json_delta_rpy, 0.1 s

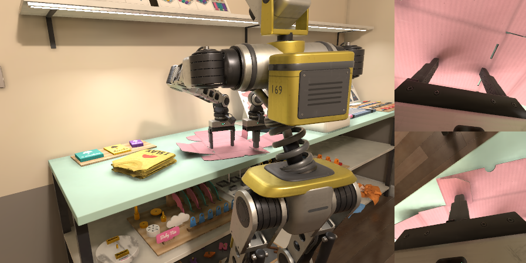R 392 -105 28, 0 0 -100, -1 100 0, 0. L 496 17 15, 1 0 -100, 0 100 0, 94. Base. Camera -636 446 387, 94 -26 -24, -27 -96 -4

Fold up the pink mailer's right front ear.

{"right": {"position": {"x": -0.1, "y": -0.5, "z": -0.7}}, "left": {"position": {"x": 0.0, "y": 0.2, "z": 3.0}, "grip": 0.86}}
